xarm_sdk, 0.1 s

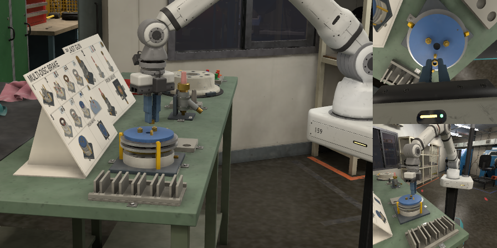R 653 -182 140, 1 -1 -100, -100 -4 -1, 12. Base. Camera 1468 1197 545, -54 -80 -25, -83 55 2
arm.set_servo_cartesian([653.3, -182.1, 139.5, -179.6, -0.6, -87.9])
arm.set_gripper_position(93)
base.move(0.0, 0.0, 0.0)

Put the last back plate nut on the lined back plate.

arm.set_servo_cartesian([652.6, -182.7, 138.2, -179.7, -0.6, -88.0])
arm.set_gripper_position(0)
base.move(0.2, -0.1, 0.0)
